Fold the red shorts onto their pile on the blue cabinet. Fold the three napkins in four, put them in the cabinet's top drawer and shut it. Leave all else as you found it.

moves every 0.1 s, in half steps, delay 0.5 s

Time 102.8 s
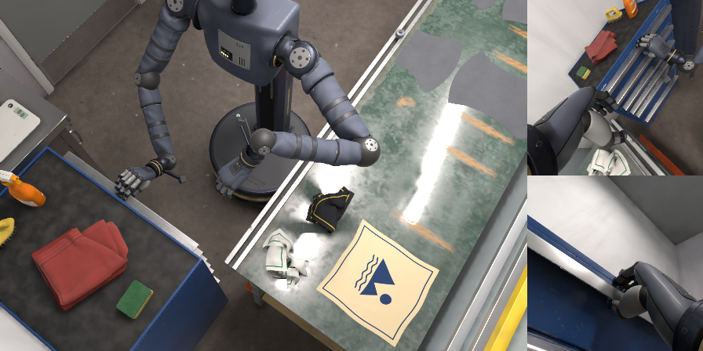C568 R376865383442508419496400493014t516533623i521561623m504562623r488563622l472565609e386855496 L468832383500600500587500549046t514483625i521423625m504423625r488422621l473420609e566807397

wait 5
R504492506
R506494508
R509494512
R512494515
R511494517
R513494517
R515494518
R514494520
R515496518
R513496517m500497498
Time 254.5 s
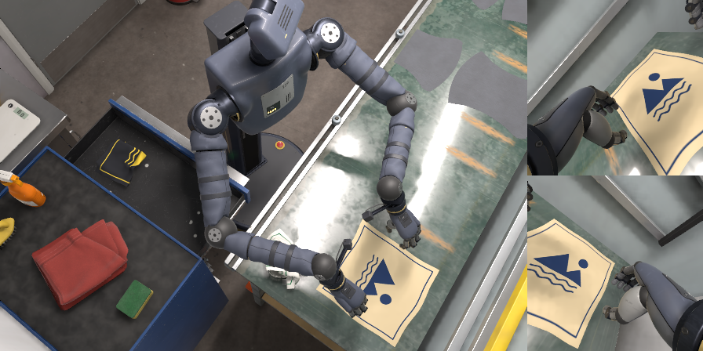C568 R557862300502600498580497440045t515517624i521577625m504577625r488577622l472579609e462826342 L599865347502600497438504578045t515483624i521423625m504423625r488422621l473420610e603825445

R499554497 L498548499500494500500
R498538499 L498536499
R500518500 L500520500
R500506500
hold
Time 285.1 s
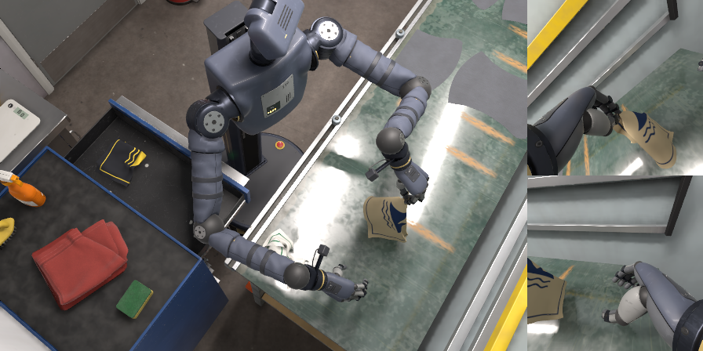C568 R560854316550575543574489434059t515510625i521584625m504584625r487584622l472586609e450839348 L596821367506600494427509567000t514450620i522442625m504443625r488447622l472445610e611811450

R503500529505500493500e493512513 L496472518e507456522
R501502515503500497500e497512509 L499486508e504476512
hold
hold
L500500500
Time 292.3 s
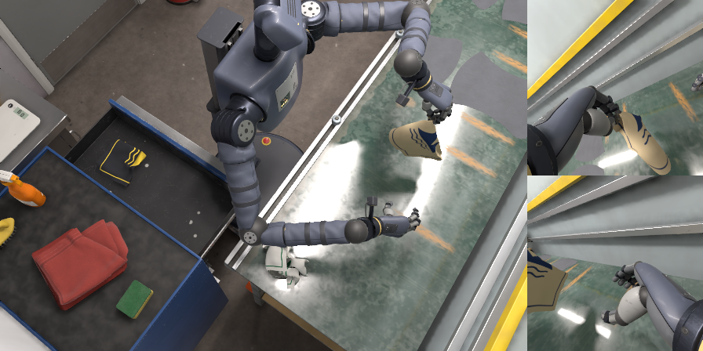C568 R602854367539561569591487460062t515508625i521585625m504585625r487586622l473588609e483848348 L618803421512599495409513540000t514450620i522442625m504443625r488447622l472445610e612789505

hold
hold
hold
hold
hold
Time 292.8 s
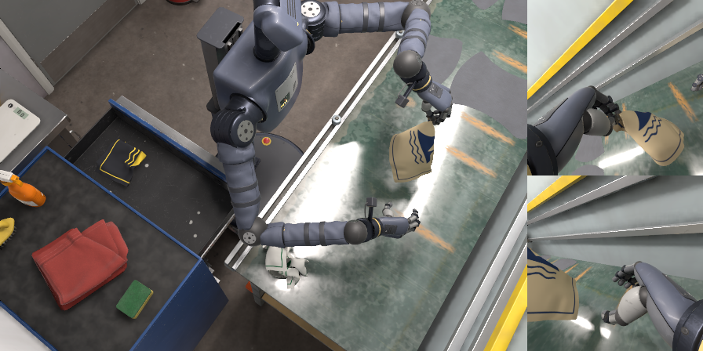C568 R602854367539561568591487460062t515508625i521585625m504585625r487586622l473588609e483848348 L617803420512599495409513540000t514450620i522442625m504443625r488447622l472445610e612789505

R498498499 L500500500500504500500
R497498501 L499500502500510500500
R495496502 L501498504500516500500
R494496504502502501500 L502498505500520500500
R494496504503502499500 L501500504500524500500
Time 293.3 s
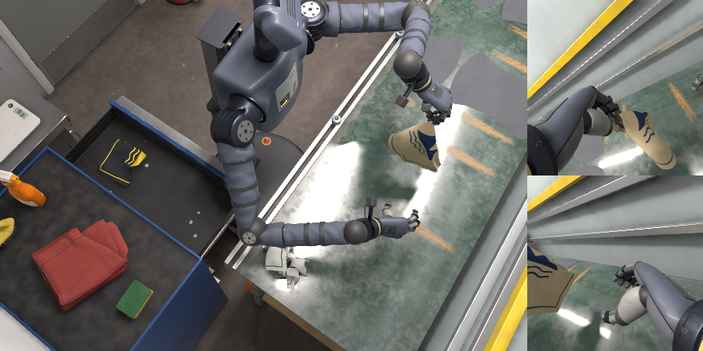C568 R602854367539561568591487460062t515508625i521585625m504585625r487586622l473588609e483848348 L617803420512599495409513540000t514450620i522442625m504443625r488447622l472445610e612789505

R492494506503502499500 L501500504500526500500
R492494506 L503498503500528500500
R492494506502502501500 L503498503500528500500
R494494506 L502500505500528500500
R492494504503502499500 L502500505500528500500
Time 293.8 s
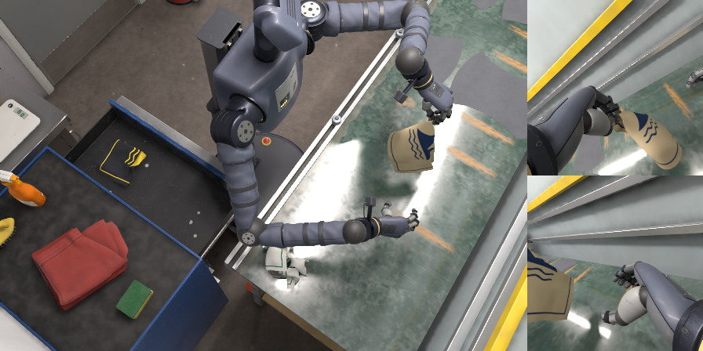C568 R601853367540561569590487459062t515508625i521585625m504585625r487586622l473588609e482848348 L618803421512599494413513548000t514450620i522442625m504443625r488447622l472445610e612790508

R492496504 L502498505500528500500
R492496506 L501498504502528501500
R492494506502502501500 L501500503502528501500
R492494504 L503498503500526500500
R492494504503502499500 L502498505500526500500
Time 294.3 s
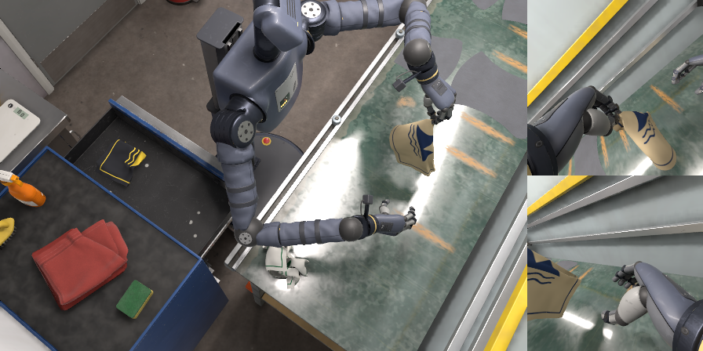C568 R599852368541560569590487457062t515508625i521585625m504585625r487586622l473588609e480848348 L618803422510599492428513568000t514450620i522442625m504443625r488447622l472445610e611793515

R494494504 L502500505500528500500
R494494504503500499500 L503500503500528500500
R492494506 L503498503500528500500
R492494506502502501500 L502498505500528500500e498500506
R492494506502502501500 L502500505500528500500
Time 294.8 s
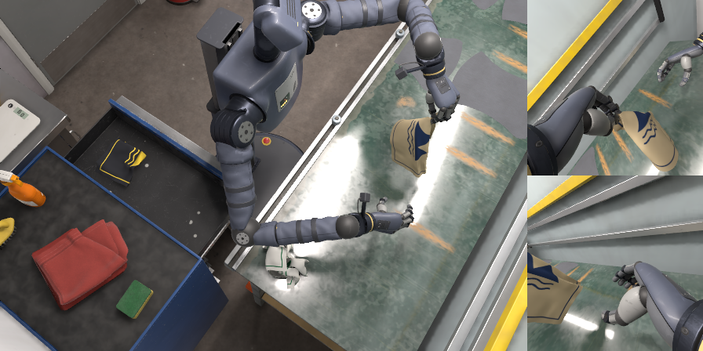C568 R597850370543558569589488455062t515508625i521585625m504585625r487586622l473588609e478848348 L618802423507599490451512586000t514450620i522442625m504443625r488447622l472445610e611795520

R492494506503502499500 L501500504500528500500
R492496504503502499500 L501500503502526501500
R494494504503502499500 L501498503502526501500
R492494504 L503500503500528500500
R492494504502502501500 L502500505500528500500
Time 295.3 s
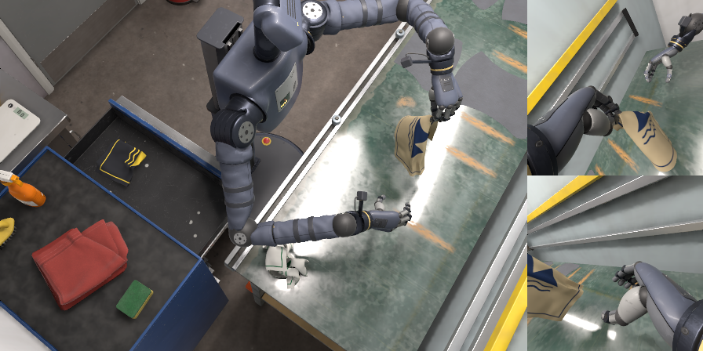C568 R595848371544557570588489454062t515508625i521585625m504585625r487586622l473588609e476848348 L619802424504599489475512596000t514449620i522442625m504443625r488447622l472445610e610796522

R492494504502502501500 L501498504502528501500
R492494506 L501498503502528501500
R492494506503502499500 L504498501500528500500
R494494504 L503500503500528500500
R494496504502502501500 L501500504502528501500
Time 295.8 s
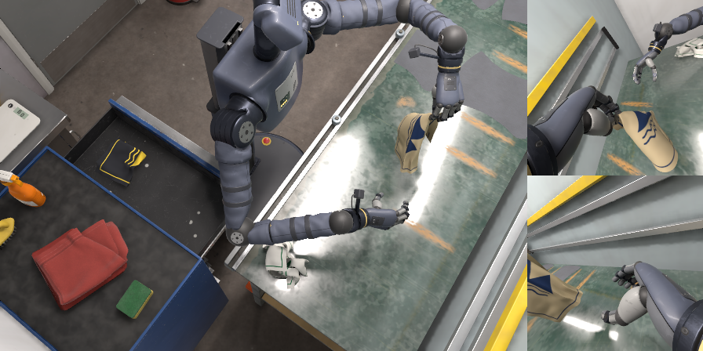C568 R594847372545555570587489453062t515508625i521585625m504585625r487586622l473588609e473848349 L620802425502599489498511599000t514449620i522442625m504442625r488447622l472445610e610798521

R492494506502502501500 L502498505502526501500
R492494506503500499500 L501498503500526500500
R492494504503500499500 L501498503500528500500
R492494504503502499500 L501500503502528501500
R492494506 L503500503502528501500
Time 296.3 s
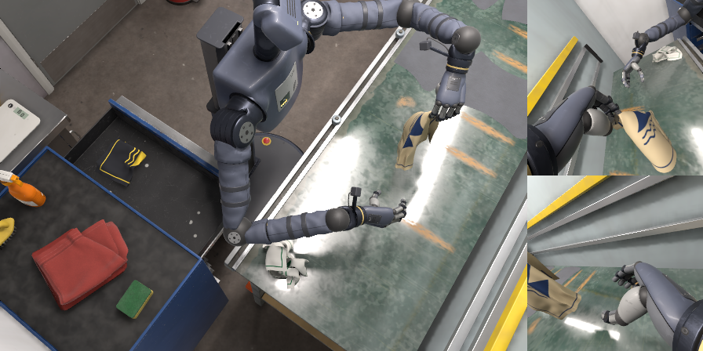C568 R591845373547553570586489451062t515508625i521585625m504585625r487586622l473588609e472849349 L620802426498599490527510596000t513449620i522442625m504442625r488447622l472445610e611799516

R494494506502502501500 L503500503502528501500
R494494504502502501500 L501498503501528498500
R492494506 L501498503501528498500
R492496504503502499500 L501498504502524501500
R494496504 L501500503502522501500
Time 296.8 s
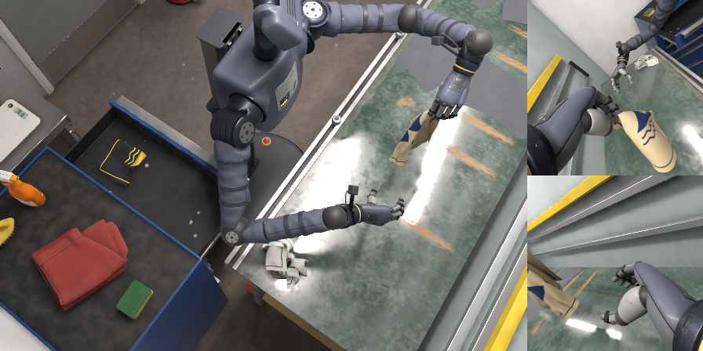C568 R590844374548552571586490449062t515508625i521585625m504585625r487586622l473588609e470849349 L621802427496600491551510586000t513449620i522442625m504442625r488447622l472445610e612798510

R495496502 L501500503500518500500
R497496503 L502500501500512500500
L500500500500506500500
hold
L499498502
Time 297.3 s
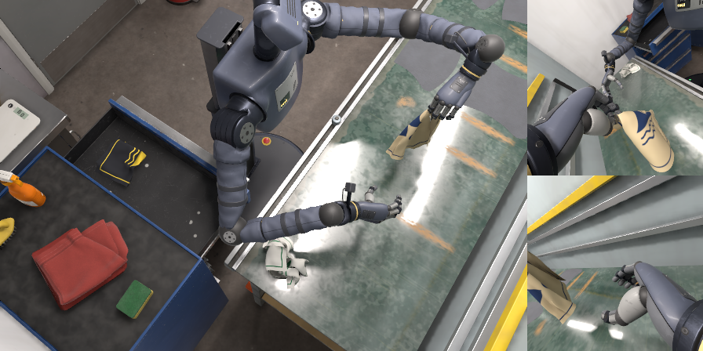C568 R588842376549551571585491448062t515508625i521585625m504585625r487586622l473588609e468850350 L621801428494600494571509570000t513449620i522443625m503442625r488447622l472445610e612796503

hold
hold
L500500500
hold
hold
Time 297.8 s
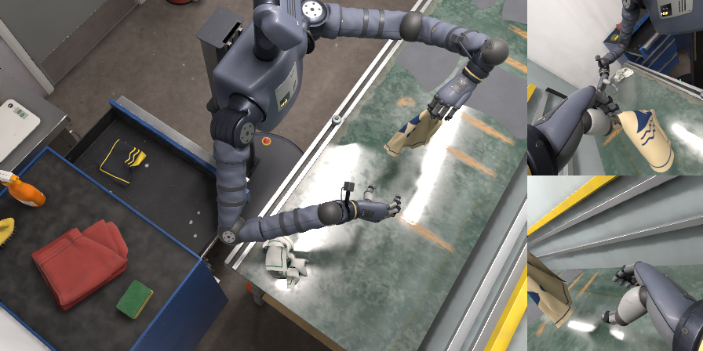C568 R587842376550550571584491447062t515508625i521585625m504585625r487586622l473588609e467850350 L621801428493600494577509563000t513449620i522443625m503442625r488447622l472445610e612796500

hold
hold
hold
hold
R512494502502500501500
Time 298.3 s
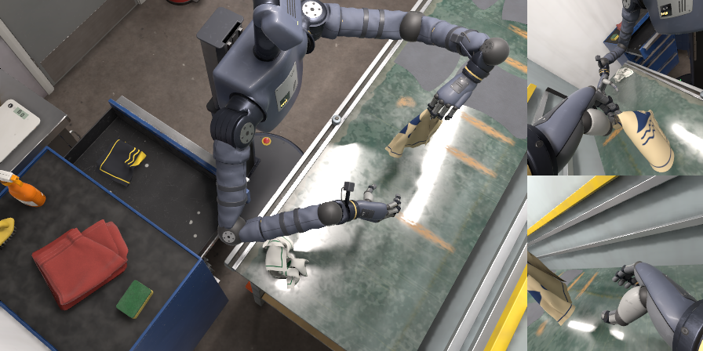C568 R587842376550550571585491447062t515508625i521585625m504585625r487586622l473588609e467850350 L621801428493600494577509563000t513449620i522443625m503442625r488447622l472445610e612796500

R528486506504498499500t500502500i500498500m500498500r500498500l500498500
R543480511504496499500t500507500i500496500
R552476516506494500500t500503500i500497500m500497500r500497500
R558474523507494498500t500507500i500496500m500497500r500497500l500498500
R561476526507494498500t501518497i500490499m500493499r500496500l500496500
R559480531509494499500t500503500i500498500m500499500
R554484534509494499500t501512498i500492499m500495499r500496500l499496500
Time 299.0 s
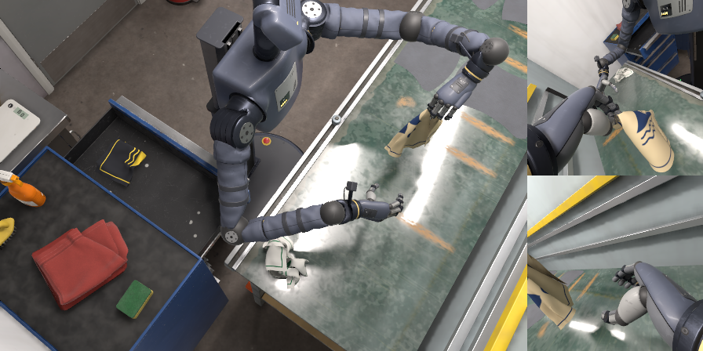C568 R590840377549549572585492448062t515509625i521585625m504585625r487585622l473587610e471850350 L621801428493600494577509563000t513449620i522443625m503442625r488447622l472445610e612796500

R549490536508494496500t500493501i500501500m500498500
R544492539508494496500t500497500i500498500m500496500r500496500
R537496545509494499500l500497500
R534498548509494499500t499500500i500498500m500497500r500496500
R531506551509494499500t500504500i500499500m501500500l500496500
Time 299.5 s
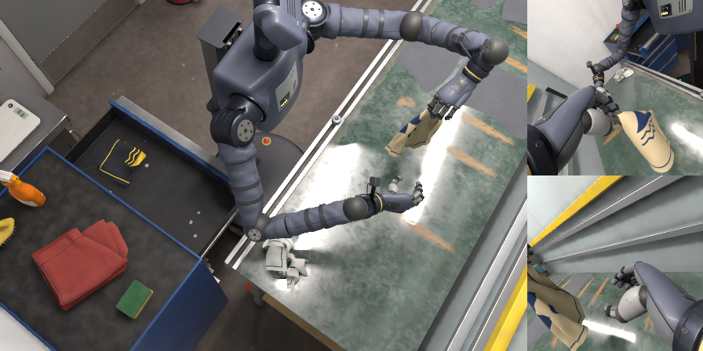C568 R605834383545543578588494453039t515524623i521576625m504579625r488580622l473582610e489849352 L621801428493600494577509563000t513449620i522443625m503442625r488447622l472445610e612796500

R526510554508496501500t501514498i500494499m500498500r500497500l500496500
R519516553508496501500t500503500i500499500m500499500r500498500
R512518549506496500500t501512497i500492499m500495499r500498500
R508516539506496500500t499495501i500500501m500498500
R505514527t500504500i500498500
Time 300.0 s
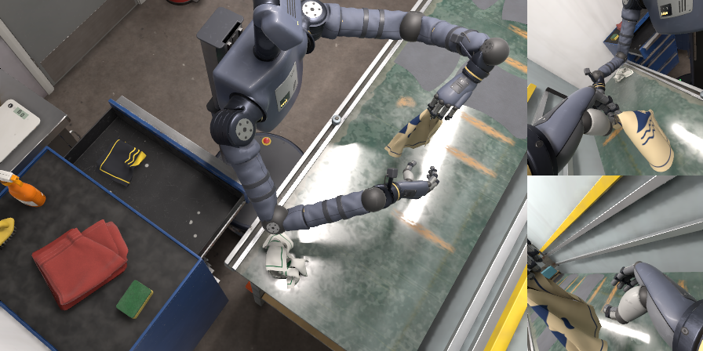C568 R616832394541537584590496457041t515519624i521575625m504576625r488576622l472579610e502850359 L621801428493600494577509563000t513449620i522443625m503442625r488447622l472445610e612796500

R503508516t499493502i500503501m500500501
hold
hold
Rt500497500
R500500500t500499500m500499500r500499500l500499500
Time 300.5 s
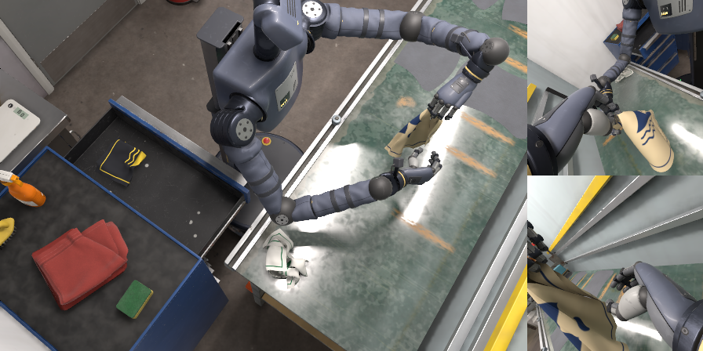C568 R621835408536530588592500462025t516530622i521568625m504571624r488572622l472574610e507853366 L621801428493600494577509563000t513449620i522443625m503442625r488447622l472445610e612796500

R502502507
R503504516501500498500t500501500i500499500r500499500l500498500
R505506523499502496500m500499500r500499500e502500501
R508508526498504495500r500498500l500498500e502496494
R508508526498504495500t501506499i500496499m500498499e502500505
